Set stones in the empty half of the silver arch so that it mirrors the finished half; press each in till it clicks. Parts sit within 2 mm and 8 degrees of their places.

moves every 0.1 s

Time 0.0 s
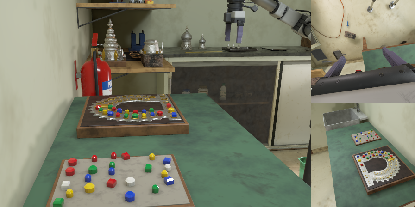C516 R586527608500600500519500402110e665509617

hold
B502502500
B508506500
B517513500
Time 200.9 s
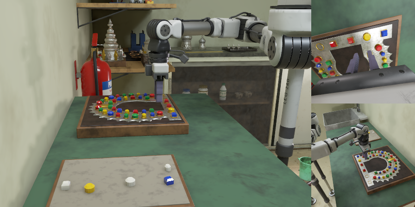C516 R503567507500600500515500401027e584509551

R483500446
R482500446499499500500
R482500446
R482500447500499500500e450496485
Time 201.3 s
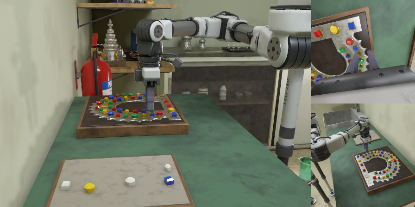C516 R496567484500600500515500401027e564509547

R482500447500499500500e450493481
R482500446e450497478
R483500446499499501500e451498473
R483500446
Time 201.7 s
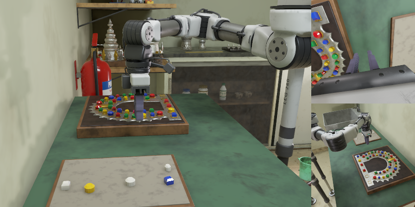C516 R489567461500600500517500401027e542507536

R482500447500499500500
R482500447500499500500
R483501446e459498461
R483500446499499500500e462497458
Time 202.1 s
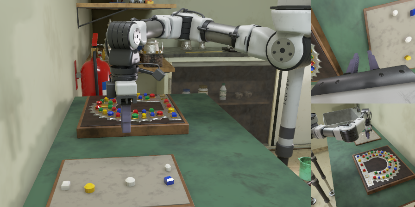C516 R483567437500600500518500402027e524506520

R482500446e465499456
R482500447500499501500e468501454
R483500447500499501500e472502454
R483500447e475502452
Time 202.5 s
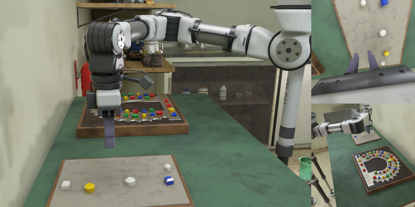C516 R476567414500600500519500402027e510506500

R482503447500499500500e478502449
R483506450
R487512461
R492517475
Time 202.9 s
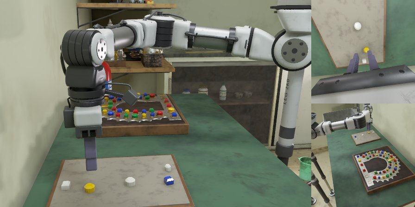C516 R470571395501600501520500402027e503509479

R496516489
R499511497
R499505501
hold
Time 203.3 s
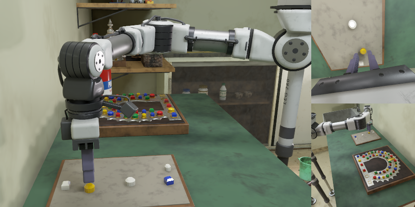C516 R469575393500600500520500402027e502512476

hold
hold
hold
R500508500
R500515500
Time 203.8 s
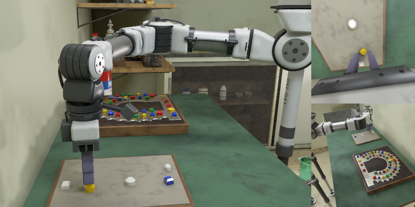C516 R469577394500600500520500402027e502512476

R500516500e500504500
R500511500e500502500
R500506500
R500504500
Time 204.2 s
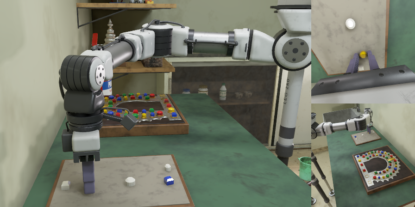C516 R469581394500600500520500402027e502514476

R500503500
hold
hold
R500499500500499500473
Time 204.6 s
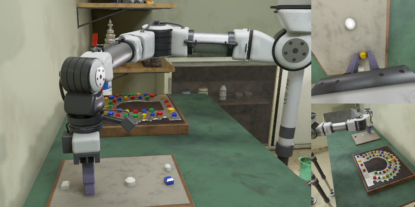C516 R469582393500600500520500402027e502515476

hold
hold
hold
hold
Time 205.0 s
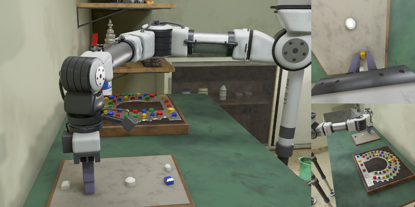C516 R469581393500600500521500402019e502515476

hold
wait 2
R500492500
R500483501
R501471506
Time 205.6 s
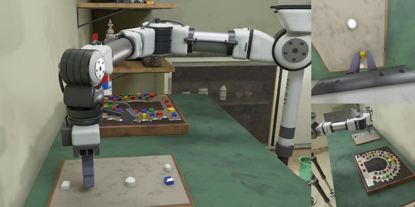C516 R469576394500600500521500402019e502513476

R504465514e505482515
R508469528e509481527
R512479541500499500500e514486540
R514489549e518494547
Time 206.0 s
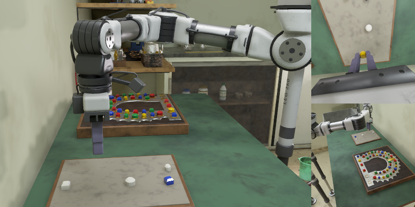C516 R473565407499600500522500402019e506506488

R515496552e522497549
R516500552e525499548
R516500552500499499500e528499546
R515500552e530500543
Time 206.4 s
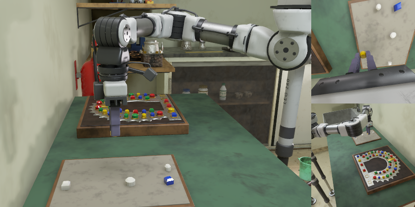C516 R479565430500600499523499403019e516505509

R515500552e533499541
R515501552501499500500
R515500552
R515500552500499500500
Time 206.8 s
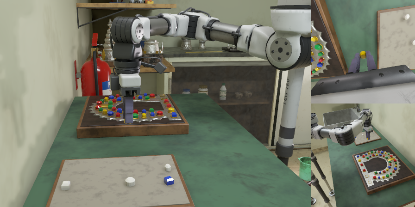C516 R485565453499600500524500403019e530506527

R515500552e543501532
R515500552500499499500e543501528
R515500552e544501525
R516501552e544502521
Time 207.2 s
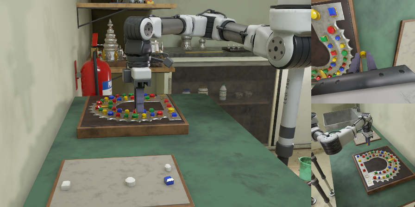C516 R491565475500600499525499403019e549507540

R516500553501499500500e546503519
R515500552e544503515
R515500552e543504512
R515500552500499500500e544503510
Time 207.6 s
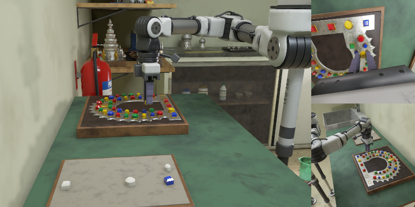C516 R497565498500600500526500403019e568509548

R515500552e541503507
R515500552e536503504
R515500552501499499500e535502503
R516500552e531502501
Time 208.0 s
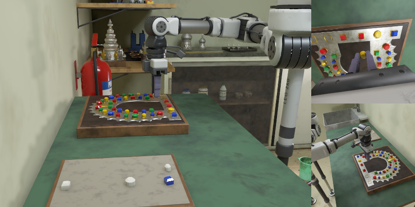C516 R503565520500600500528500404019e585510551

R515500552e528503500
R515501552500499500500e526502499
R514503549
R512507539
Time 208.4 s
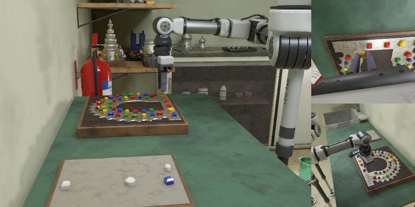C516 R508566542500600499529499404019e596512551

R508510527
R504511514
R501509504
R500505500
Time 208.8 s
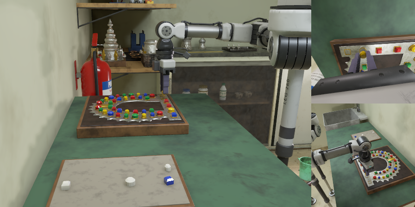C516 R510570547500600500529500404019e599515551

hold
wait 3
R499505500
R500509501
R500510501
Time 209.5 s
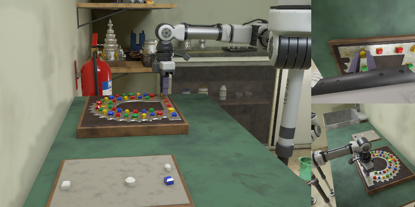C516 R510572547500600500529500404019e599516551

R500509500
R500508500
R500507500e499500500
R500506500
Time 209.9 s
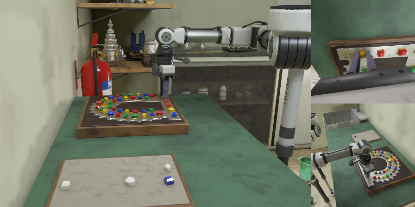C516 R510575547500600500529500404019e599517551

R500508500
R500509500
R500510500
hold
hold
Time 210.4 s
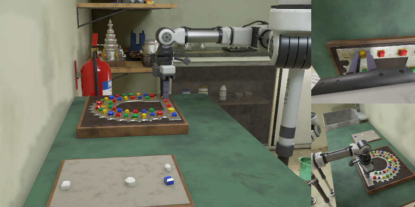C516 R510575547500600500529500404019e599517551

R499505500
R499502500500500500510
R499501500500500500508
hold
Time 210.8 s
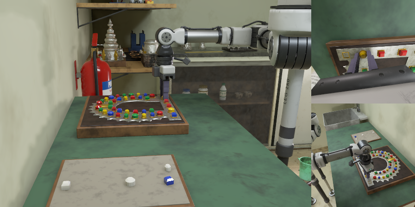C516 R510575547500600500529500404029e599517551

hold
hold
hold
hold
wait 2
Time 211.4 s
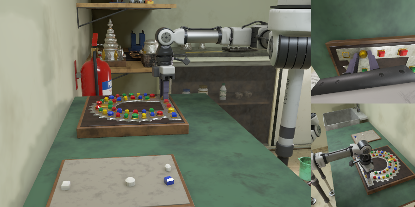C516 R510575547500600500529500404027e599517551

R500492500
R500484497500500500494
R500481482e500489500
R500483465500499500500e498489500
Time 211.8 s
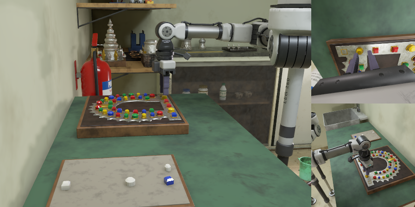C516 R510569542500600500529500404027e599515551

R498490453e492491500
R498497447500499500500e489497501
R498499444500498500500e483498501
R499499443e480496501
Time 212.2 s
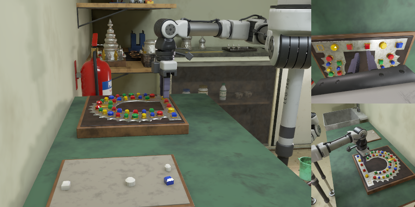C516 R510567519500600501531501405021e594512551

R499500443499499500500e477499501
R498499444499499500500e471499500
R498500444499499500500e467498499
R498500444499499500500e463496497
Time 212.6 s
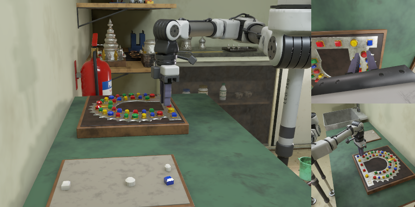C516 R510567495500600500532500405021e582511551

R498500444499498500500e458495494
R498500444e454495491
R499500444500499500500e450495487
R499500443500499500500e447495483
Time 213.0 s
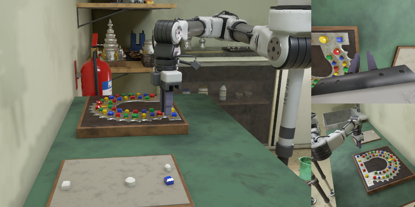C516 R510567471500600501534501406021e562508546

R498500443499498500500e446494478
R498500444
R499500444499499500500
R499500444
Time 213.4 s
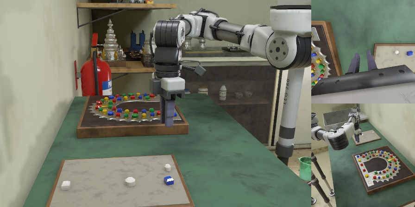C516 R510567447500600500536500407021e539506534

R498500444500498500500e450496461
R498500444e453494456
R499500444e457496453
R499501444499499500500e462498452
